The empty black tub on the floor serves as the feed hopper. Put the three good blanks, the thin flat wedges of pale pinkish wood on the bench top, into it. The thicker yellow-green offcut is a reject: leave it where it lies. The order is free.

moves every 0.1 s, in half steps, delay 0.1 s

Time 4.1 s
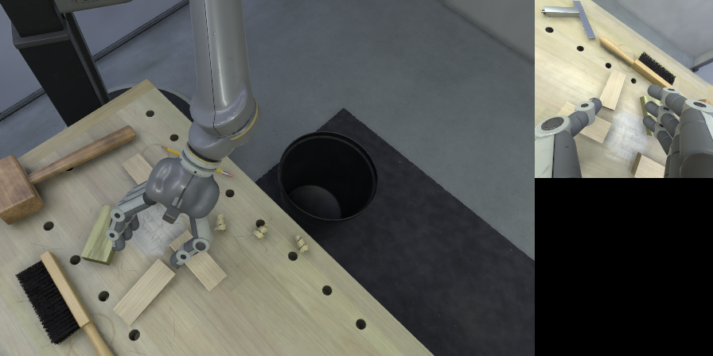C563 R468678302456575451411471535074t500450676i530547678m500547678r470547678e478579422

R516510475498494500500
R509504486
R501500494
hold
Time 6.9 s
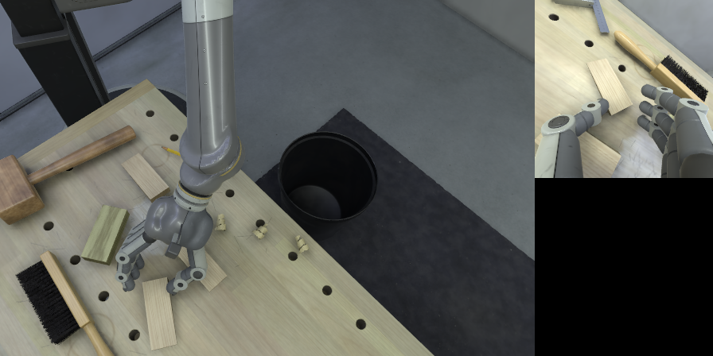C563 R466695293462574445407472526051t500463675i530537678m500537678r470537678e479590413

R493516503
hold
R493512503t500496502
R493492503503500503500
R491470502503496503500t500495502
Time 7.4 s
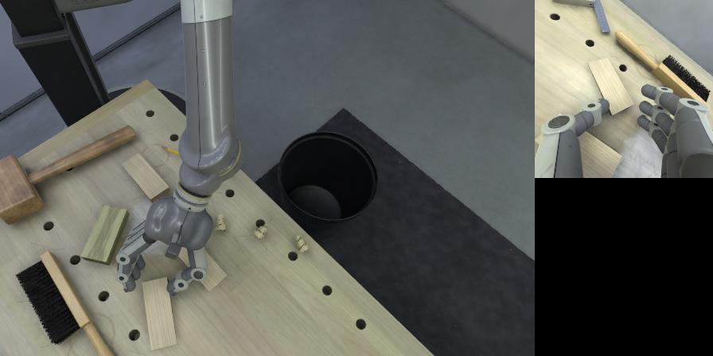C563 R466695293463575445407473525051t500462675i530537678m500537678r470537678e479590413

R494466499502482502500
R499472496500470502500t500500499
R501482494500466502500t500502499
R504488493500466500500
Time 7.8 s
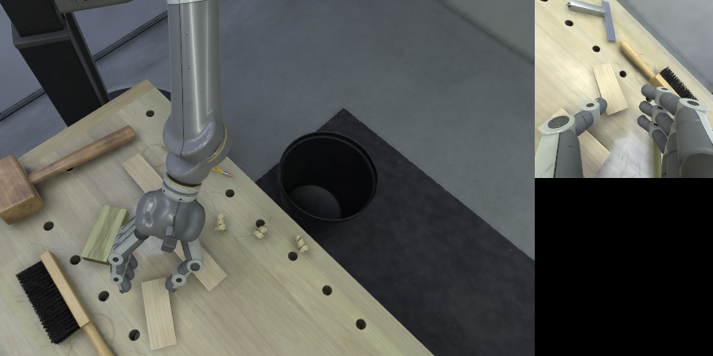C563 R465689292471575440405471510054t500459676i530537678m500537678r470537678e475583415

R502494490500466500500
R503496488500466500500
R505498487500466498500
R503502486500464498500
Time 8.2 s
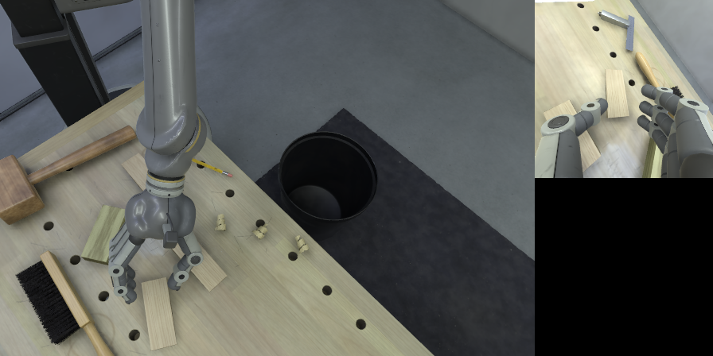C563 R467688290487575435406471485053t500461676i530537678m500537678r470537678e468576413

R501506486500464500500
R502510490500466500500
R504524493498474498500
R501536494498484498500
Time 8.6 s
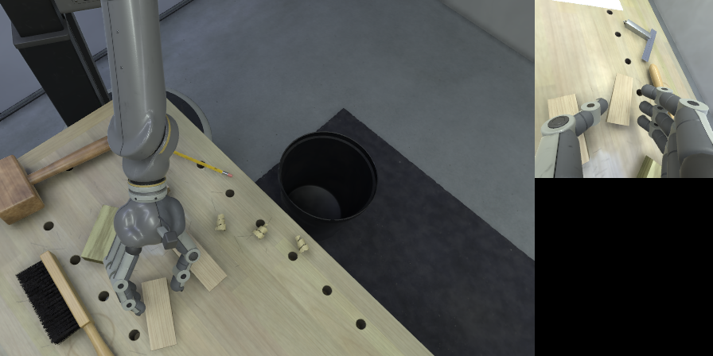C563 R468690287504574433413470461053t500461676i530537678m500537678r470537678e456572407

R500538498500492498500
R500530500
R500514500
hold
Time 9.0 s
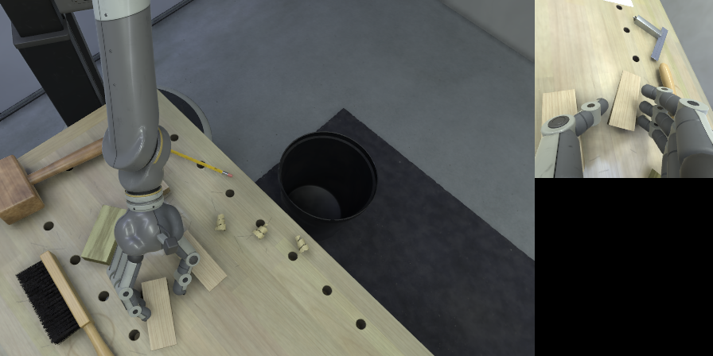C563 R468696287509574433415471457052t500462676i530537678m500537678r470537678e454576402

hold
Rt500507501i500492500m500492500r500492500
Rt500511500i500488500m500488500r500488500
R496506499t500511500i500488500m500488500r500488500
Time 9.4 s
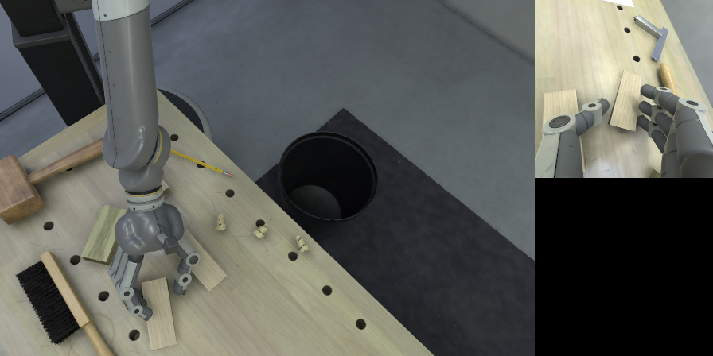C563 R469697287509574434415472456046t500465676i530533678m500533678r470533678e454576402

Rt500506499i500497499m500497499r500497499
Rt500511496i500496498m500496498r500494498
Rt500518493i500494497m500494497r500490497
R498494502
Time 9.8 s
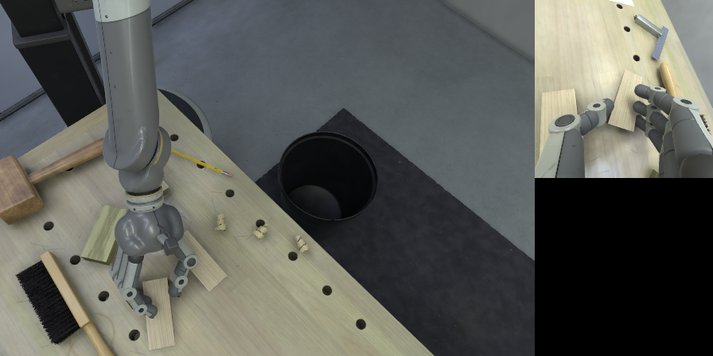C563 R468697286509574433415471457030t500472675i530525677m500525677r470529678e454576402

R498480502t500516495i500494499m500494499r500485497
R500460500t500508498i500498500m500498500r500484496
R500442500t500501501i500503502m500503502r500486497
R500436500t500500501r500488497
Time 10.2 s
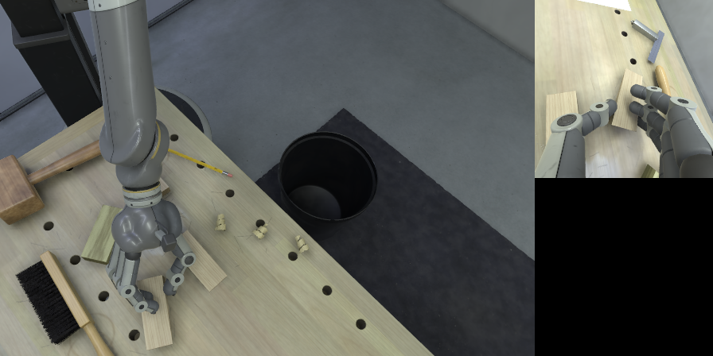C563 R468691287509574433415471457020t500476674i530519675m500519675r470532679e452573403

R500446500t500501500i500504501m500504501
R500464500t500502499r500491497
Ri500502500m500502500r500492498
Rr500493499
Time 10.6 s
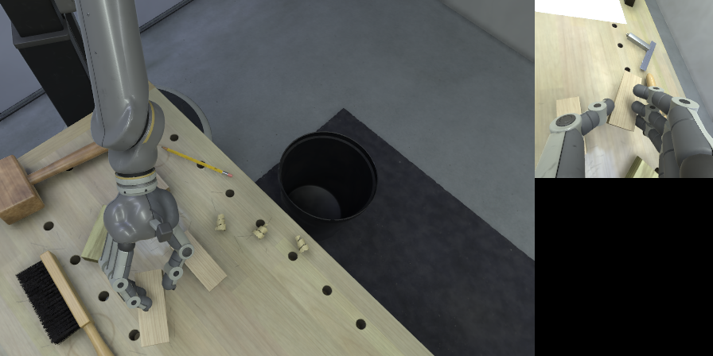C563 R468681287509574433415471457028t500472676i530523677m500523677r470529678e446566406

Rt500505499
hold
R512494509t500506498i500499500m500499500r500493498
R534484524r500492498
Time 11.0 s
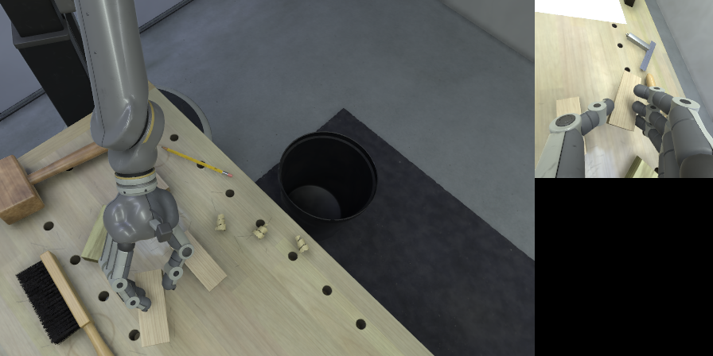C563 R468681287509574434415471457029t500472676i530524677m500524677r470529679e446566406

R558474544502500500500
R579468561504500501500e532474548
R589470569506500501500e531474552
R594474575508500502500e528478549
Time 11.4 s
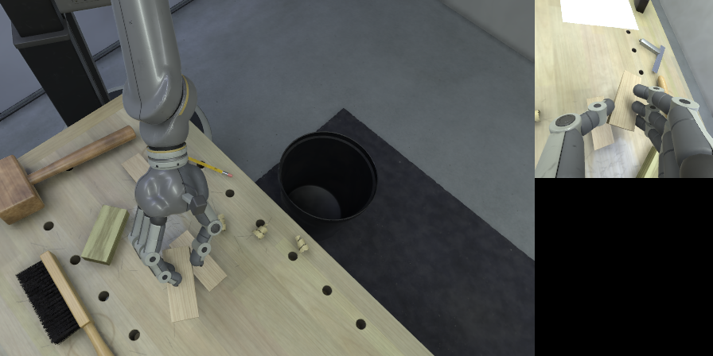C563 R482675298509576435415472456028t500472675i530523677m500523677r470529679e452562414

R597482579510500502500t500507498i500499500m500499500r500491497
R594486583512500503500t500508498i500498500m500498500r500490497
R592494584512500503500t500507498i500499500m500499500r500491497
R592500584510500500500t500508498i500499500m500499500r500490498
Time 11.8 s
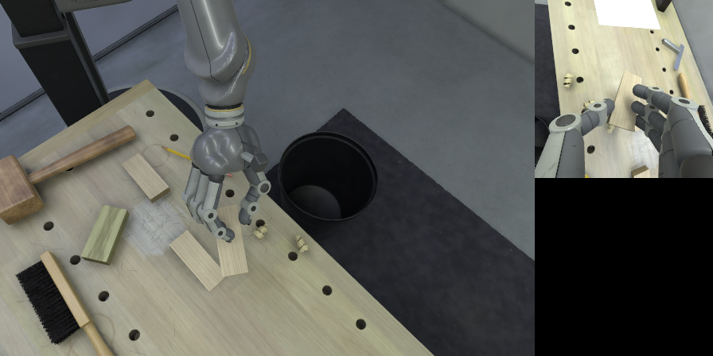C563 R503672316507580441415474454027t500472675i530522677m500522677r470529678e458558425

R589510586510500500500t500506499i500501500m500501500r500491498
R585516587508498502500t500504499r500492498e528504531
R583524588506496501500t500503500i500502501m500502501
R580528590504496501500t500503499
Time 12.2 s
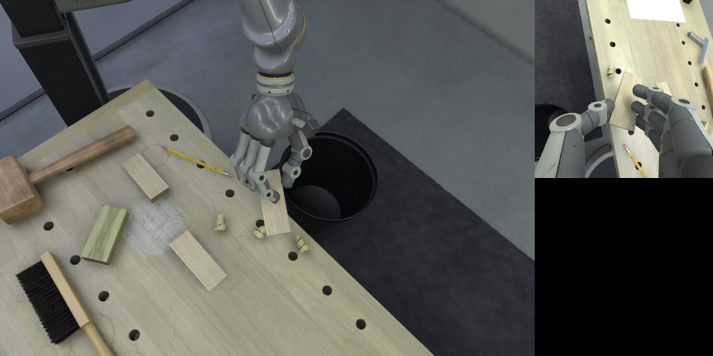C563 R522674336507584446416476452027t500472676i530523677m500523677r470530679e464558434

R578536591502494500500
R574542591502490500500r500493498
R570548588502488500500
R568554587500488500500e541526536
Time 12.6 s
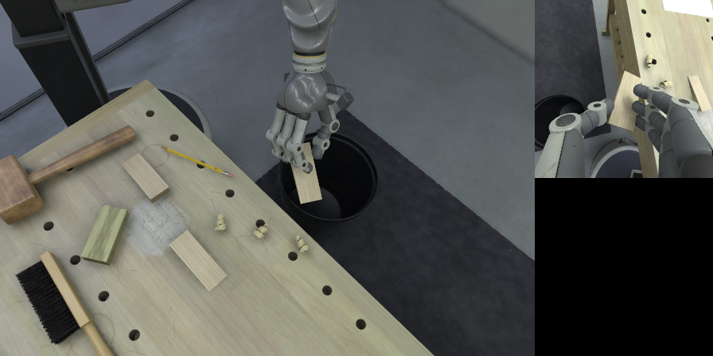C563 R538683357510585448419477446029t500471676i530524678m500524678r470529678e473561443

R566560587502488498500
R563564584506488499500
R560568581508488502500t500505499
R556574580510490502500
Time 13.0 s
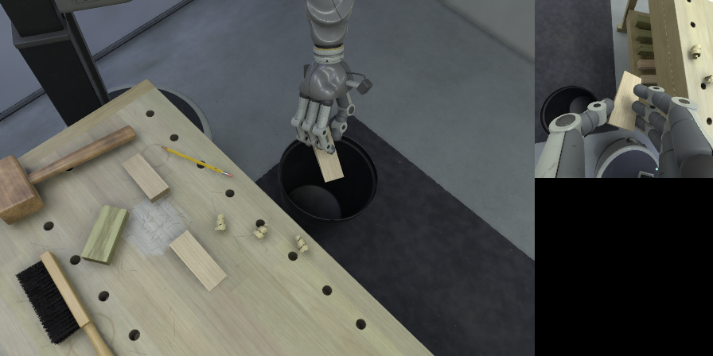C563 R552697376514586451424478439029t500471676i530524678m500524678r470529678e482568450

R552580577512488503500t500504499
R549584573512488503500t500505498r500493498
R546588568514488503500t500507498i500499499m500499499r500492498
R544592567513488505500t500508498i500498499m500498499e533564481
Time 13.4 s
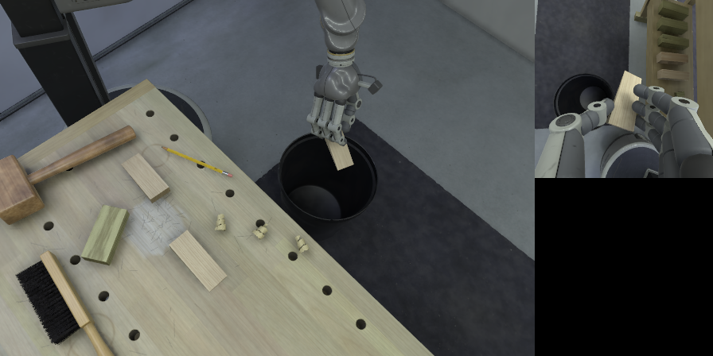C563 R564715394515590460430481431029t500472676i530524678m500524678r470529678e491579452

R538596560513488505500t500509498r500491498e532572476
R534602557514488503500t500510497i500498499m500498499r500490497e531578480
R529606552514490503500r500489497e529586480
R527610545512490503500i500498500m500498500r500488497e527594481
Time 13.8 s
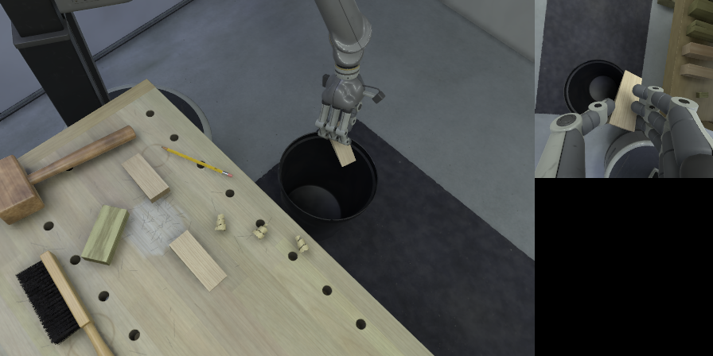C563 R572738408514595470437485424025t500473676i530522677m500522677r470530678e499596448

R521612535508490502500e524600485
R515612526506492501500
R509598516504496501500
R505574507t500507498r500490498
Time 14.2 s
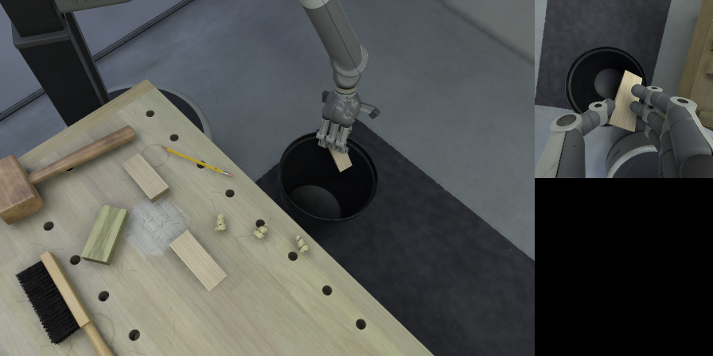C563 R576763415512597477442488419024t500473675i530520677m500520677r470530678e504618446

R502542500i500501500m500501500
R500516500t500506498
R500502500t500504499i500502500m500502500
Rt500502500i500503501m500503501r500491498
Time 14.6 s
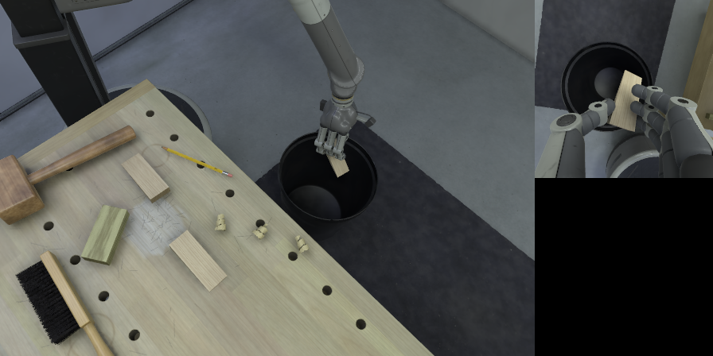C563 R576771416512597477442488419025t500473675i530521677m500521677r470530679e505629446

Rt500501500r500492498
Rr500492498
Rt500503499
R500502500
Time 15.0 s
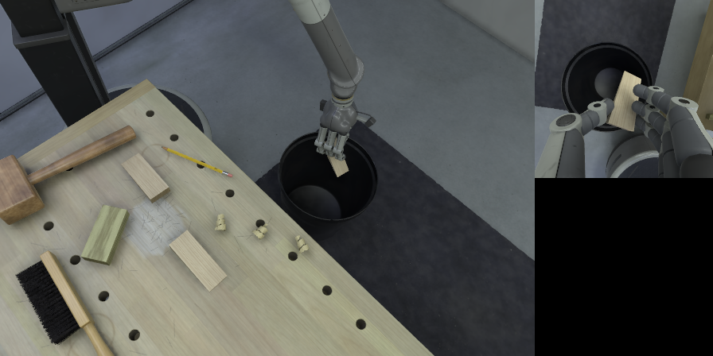C563 R576771416513597477442488419029t500471676i530523678m500523678r470529679e505628446

R500508500e498508498
R500516500t500504499
R498522500e498520498
R500526500e500528498
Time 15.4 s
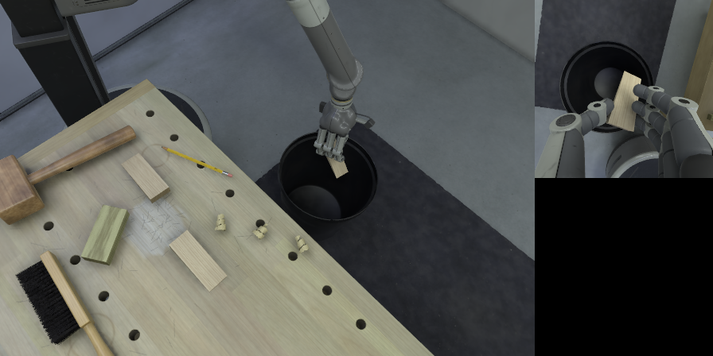C563 R576773416513597477443488419029t500471676i530523678m500523678r470529679e505631446

R498534500e500534500
R500538500e500538500
R500544500e500546498
R500550500e500550500
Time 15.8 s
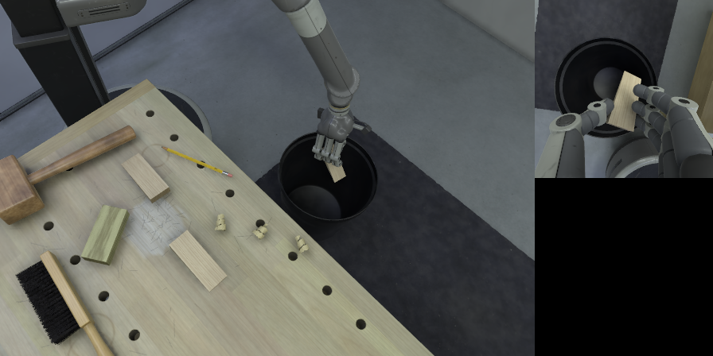C563 R576782416513597477443488419029t500471676i530523678m500523678r470529679e505638446

R500554500e502556500
R500546500e500548502
R500542500e500542502
R500544500e502542500
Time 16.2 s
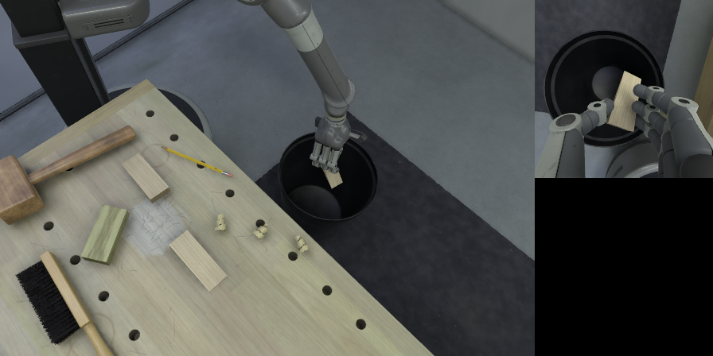C563 R576793416513597477442488419029t500471676i530523678m500523678r470529679e505649446

R500544500e500544500
R500540500e500542500
R500540500e500542500
R500542500e500544500
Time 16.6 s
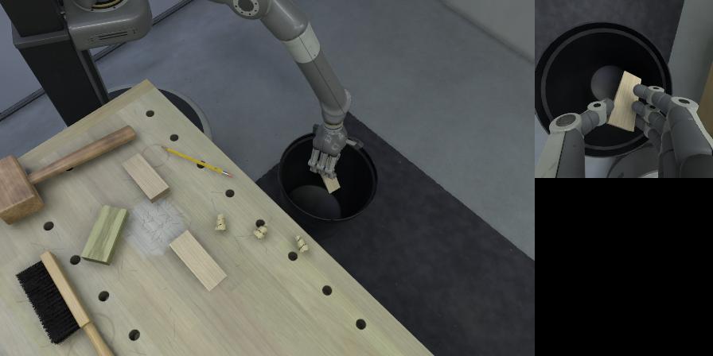C563 R576803416513597477442488419029t500471676i530523678m500523678r470529679e505659446

R500544500e500544500
R500544500e500544500
R500538500e500538500
R500528500e500530500
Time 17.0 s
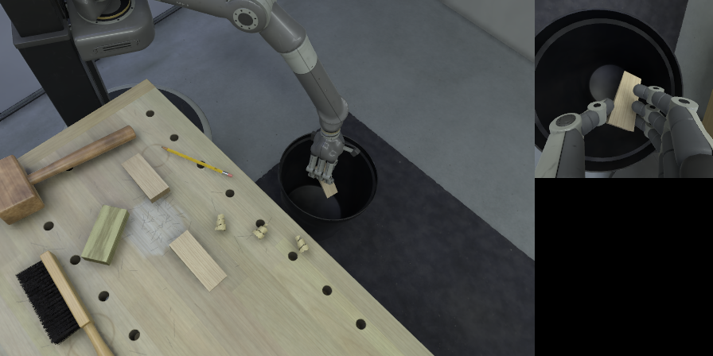C563 R576812416513597477442488419029t500471676i530523678m500523678r470529679e505669446

R500534500e498532500
R500538500e502540502
R500544500e500542500
R500534502e500534498
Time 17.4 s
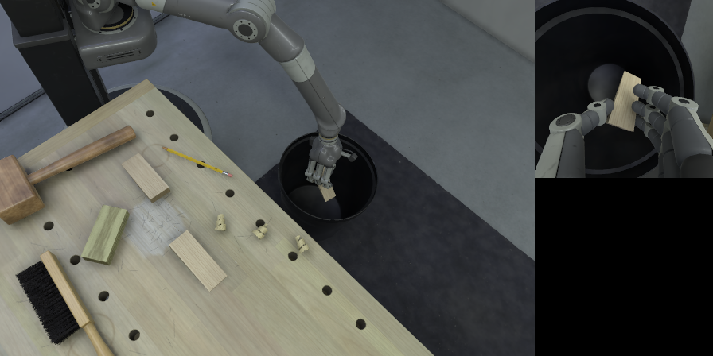C563 R576820416513597477442488419029t500471676i530523678m500523678r470529679e505677446

R498526500e500526498
R500520500e502522500
R500522500e502524500
R500522500e502524500
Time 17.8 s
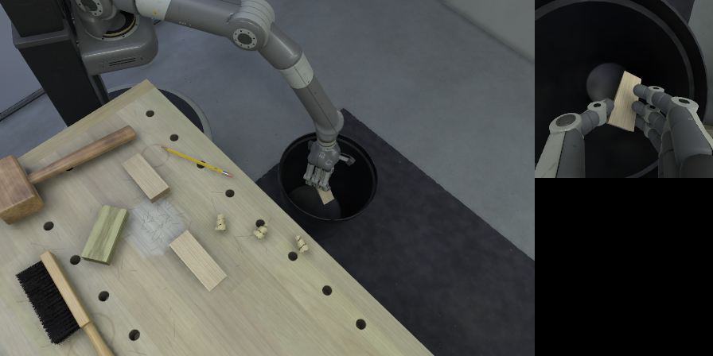C563 R576826416513597477442488419029t500471676i530523678m500523678r470529679e505683446

R500522500e502524500
R500522500e502524500
R500522500e500522498
R500522500e500522498
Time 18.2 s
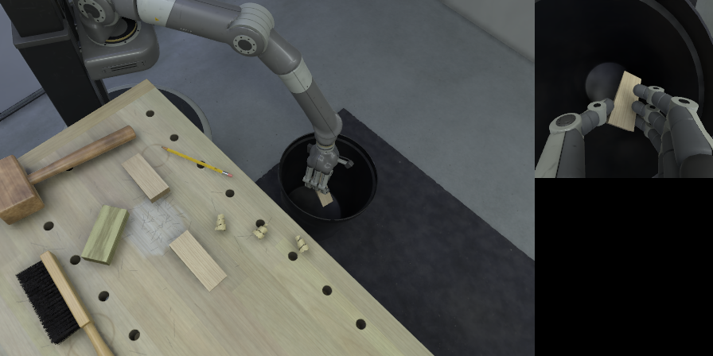C563 R576831416513597477442488419029t500471676i530523678m500523678r470529679e505689446

R500522500e502524500
R500522500e502524500
R500522500e502520500
R500530500e500530502
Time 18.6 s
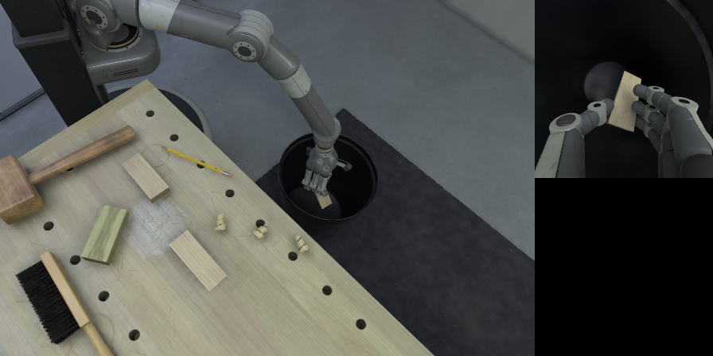C563 R576837416513597477442488419029t500471676i530523678m500523678r470529679e505694446

R498542500e500542500
R500544500e500544500
R500542500e500544498
R500542500e500544498
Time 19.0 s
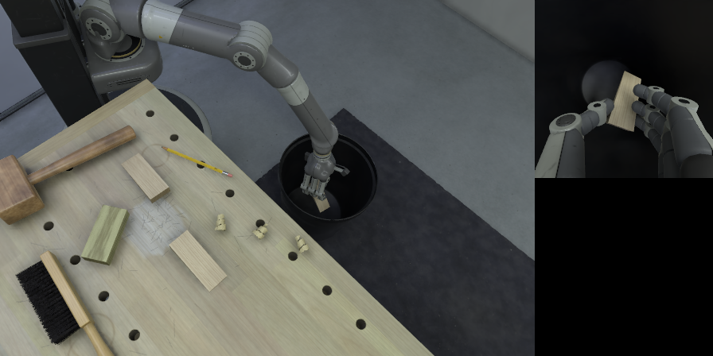C563 R576845416513597477442488419029t500471676i530523678m500523678r470529679e505702446

R500544500e500544500
R500540500e500540500
R500534500e502532500
R500538500e502536500
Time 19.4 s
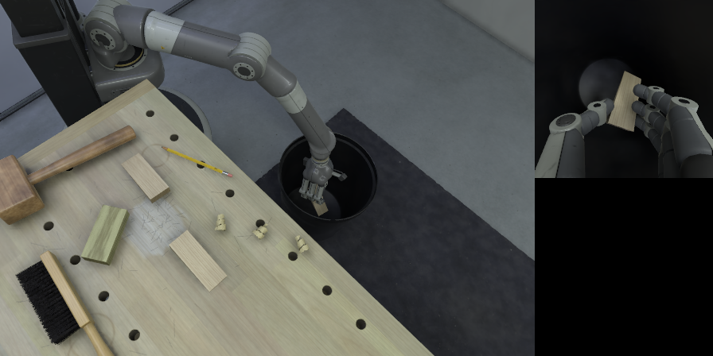C563 R576855416513597477442488419029t500471676i530523678m500523678r470529679e505712446

R500542502e500542500
R500540500e500542500
R500538500e500538502
R500534500e500536498
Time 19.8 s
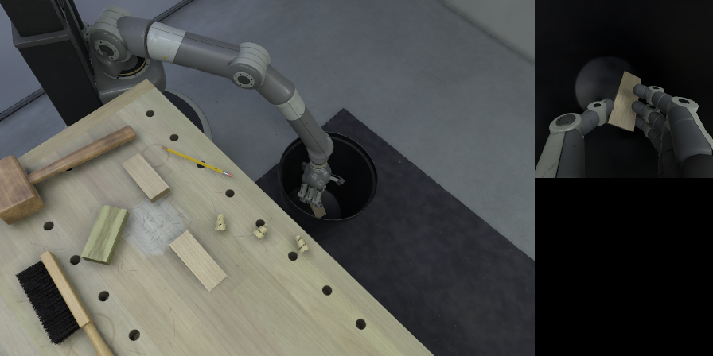C563 R576864416513597477442488419029t500471676i530523678m500523678r470529679e505720446

R500528500e500530498
R500522500e500522502
R500516500
R500510500
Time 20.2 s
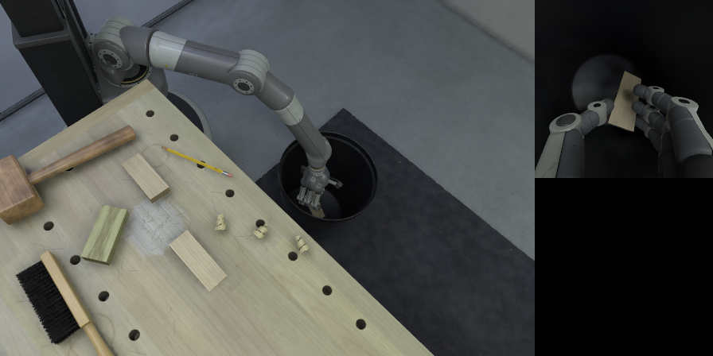C563 R576870416513597477443488419029t500471676i530523678m500523678r470529679e505727446

hold
hold
hold
hold
R500504500
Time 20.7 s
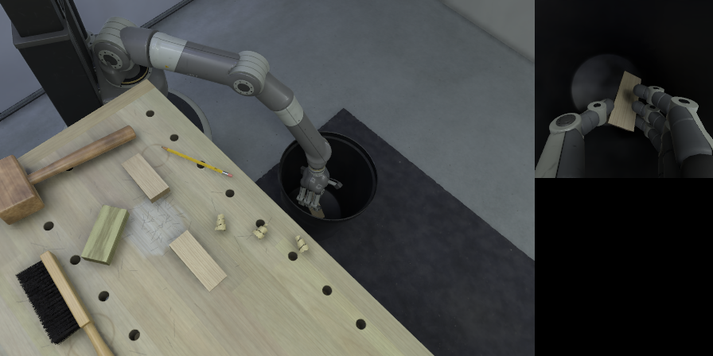C563 R576871416513597477442488419029t500471676i530523678m500523678r470529679e505728446

R500516500e500518498
R500532500e500532500
R500544500e500544500
R500550500e500552500
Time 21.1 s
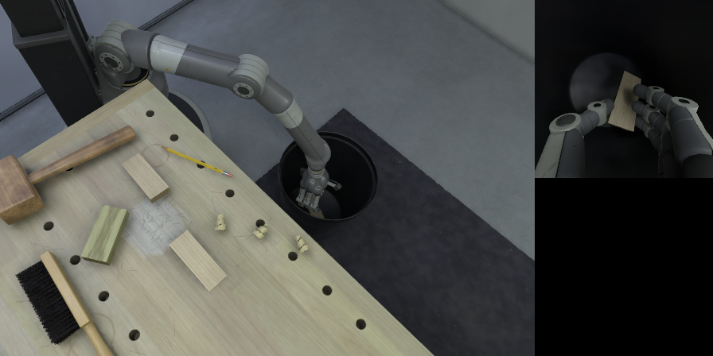C563 R576875416512597477442488419029t500471676i530523678m500523678r470529679e505732446

R500550500e500550500
R500544500e500544500
R500540500e500542500
R500542500e500542500
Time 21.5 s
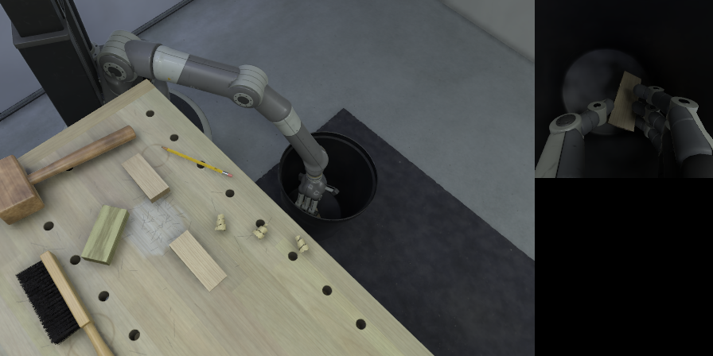C563 R576885416513597477442488419029t500471676i530523678m500523678r470529679e505743446

R500540500e500542500
R500538500e500538500
R500530500e498528500
R500514500e502516502
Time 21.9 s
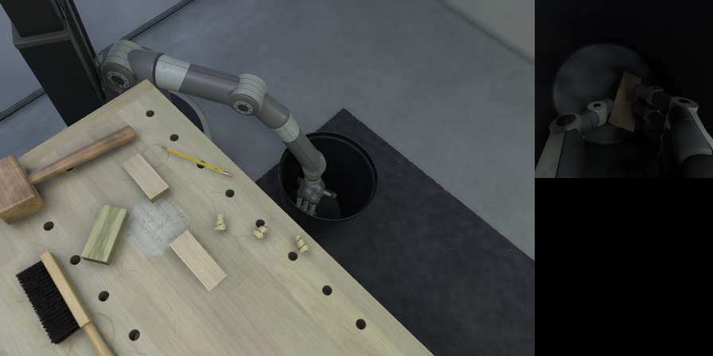C563 R576895416513597477442488419029t500471676i530523678m500523678r470529679e505752446

hold
hold
hold
hold
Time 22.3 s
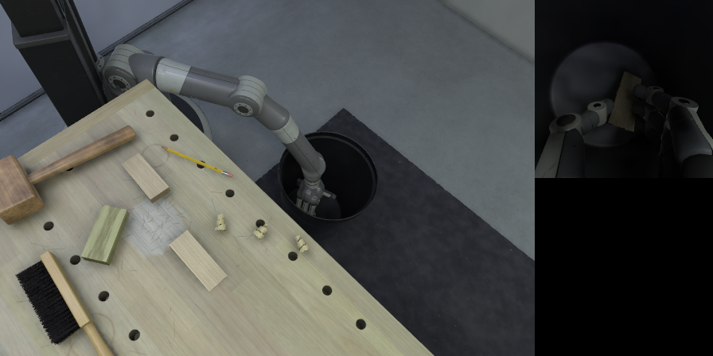C563 R576896416513597477442488419029t500471676i530523678m500523678r470529679e505754446

R500502500r500494499
R500504500t500502500r500497500
Rt500499500r500501500
R500502500t500498500i500502500m500502500r500502500
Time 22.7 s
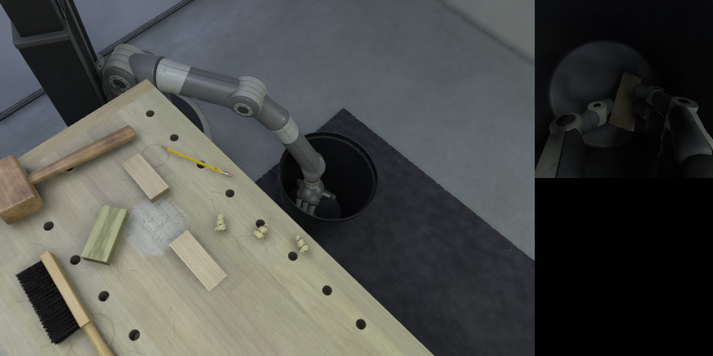C563 R576897416513597477442488419029t500471676i530523678m500523678r470529679e505754446

Rt500497500i500504500m500504500r500503500
R500498500t500496500i500505500m500505500r500504500
R500476500t500491499i500511500m500511500r500508499
R500448500t500484499i500518500m500518500r500515499
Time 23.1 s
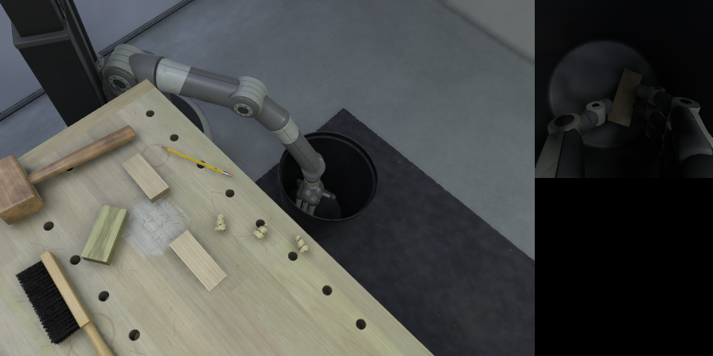C563 R576897416513597477442488419036t500468677i530527678m500527678r470532679e505754446

R500416500t500484499i500518500m500518500r500514499
R500398500r500509500
R500382500t500494500e479402495
R498374500r500501500e471400491
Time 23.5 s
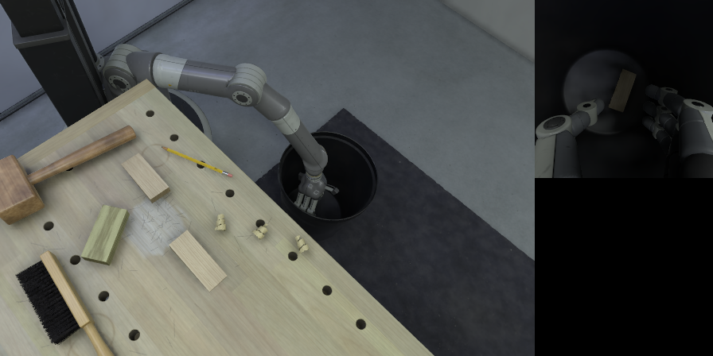C563 R576880416513596477443488419069t500453676i530545678m500545678r470547678e504739447

R498368498
R497370497
R495370497
R495370495
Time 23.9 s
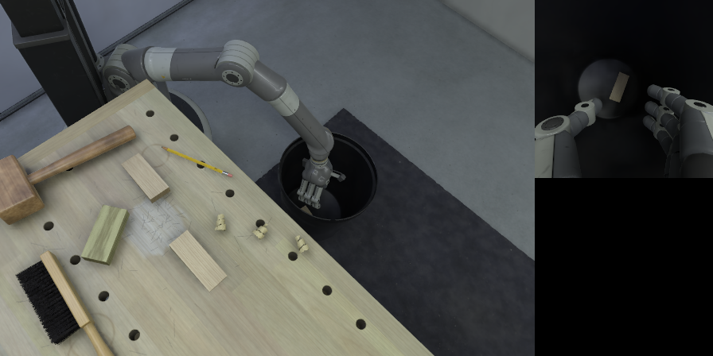C563 R576851415513596477443489419073t500451676i530547678m500547678r470547678e496716446

R494370492498500500500e452422504
R490372490496500499500e448426505
R487372487496500499500e448432511
R486370489496502499500e447436515
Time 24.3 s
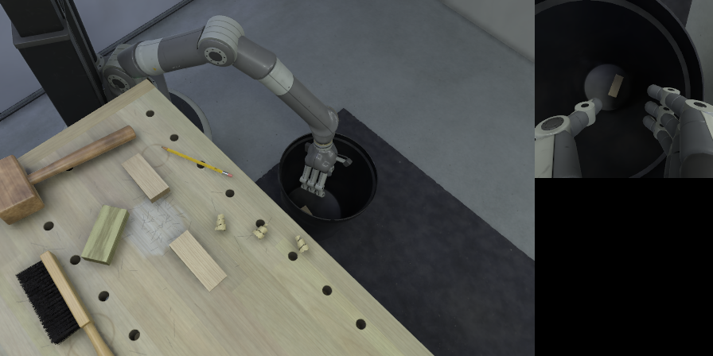C563 R574823414515596475443488419073t500450676i530547678m500547678r470548678e486698447

R483370486494502499500e446440512
R483372484494500499500
R480374479494500499500
R477376476494500499500
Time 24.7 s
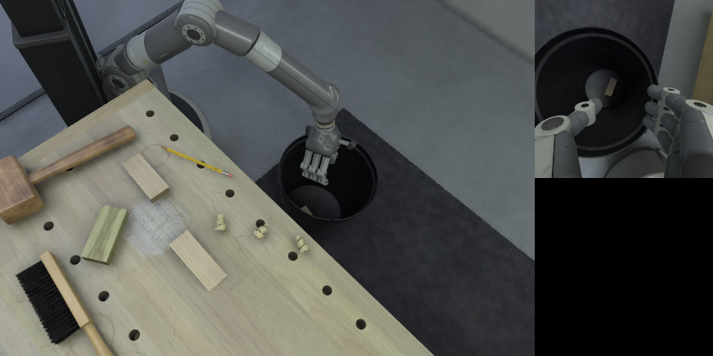C563 R570794410517594471442486420073t500450676i530547678m500547678r470548678e473684450

R473376475494500499500
R471378473494500499500
R468378468495500497500
R465380465e451472501
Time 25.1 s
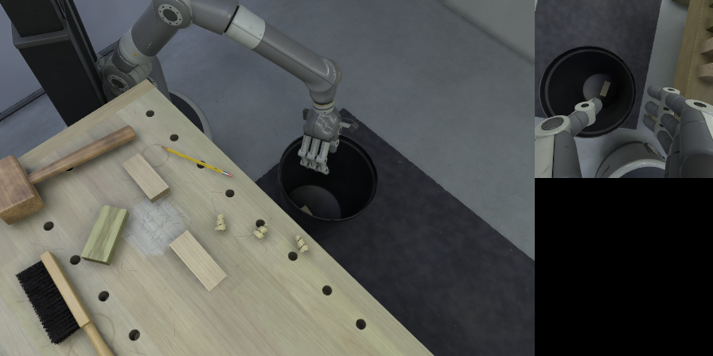C563 R565766405519593467442484420073t500450676i530547678m500547678r470548678e460675453

R461382463498500500500e455476498
R460386458496500499500e461480501
R455388455e463484500
R450392450500498502500
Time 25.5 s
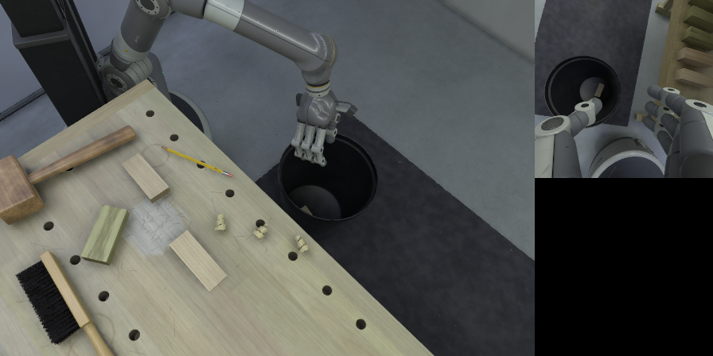C563 R556740396521591465442483421073t500450676i530547678m500547678r470548678e449669454

R444396446500494502500
R441400444500494500500
R438406439500492500500
R435412434498492500500
